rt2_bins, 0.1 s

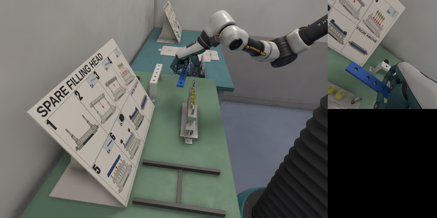R 475 -455 126, 0 0 -100, 83 -55 0, 10, tips 18 29 107, 18 63 108, 6 44 63, -10 41 57, -22 42 52. Base. Camera 834 154 470, -34 -73 -59, -92 39 6

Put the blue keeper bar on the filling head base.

0 131 144 139 128 128 130 255 128 128 128 128 128 128 128 128 128 128 129 127 128 128 128 128 128 128
